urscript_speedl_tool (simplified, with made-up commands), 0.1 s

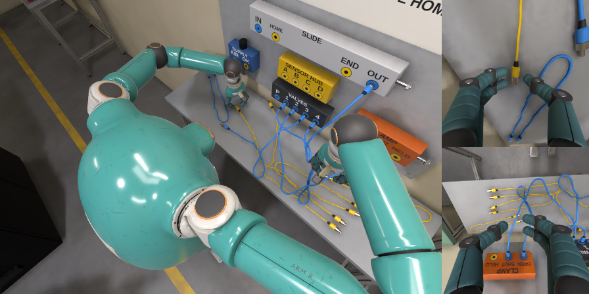R 213 621 250, 9 99 8, -69 1 73, 24, tips 0 -21 145, 12 20 146, -12 20 146. L -38 876 725, 1 100 6, -90 3 -44, 26, tips 0 22 145, 12 -21 147, -12 -21 146. Base. Camera 1675, -11 86 49, 99 13 0

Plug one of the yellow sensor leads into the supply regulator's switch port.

right: speedl(in_tool([0.000, 0.000, 0.000, 0.00, 0.00, 0.00]), a=5)
right: rq_move(206)
right: set_thumb([0.000, 0.000, 0.000])
right: set_index([0.000, 0.000, 0.000])
right: set_middle([0.000, 0.000, 0.000])
left: speedl(in_tool([0.005, 0.001, 0.063, 0.00, 0.00, 0.00]), a=5)
left: rq_move(203)
left: set_thumb([0.000, 0.000, 0.000])
left: set_index([0.000, 0.000, 0.000])
left: set_middle([0.000, 0.000, 0.000])
set_base([0.000, 0.000, 0.00])
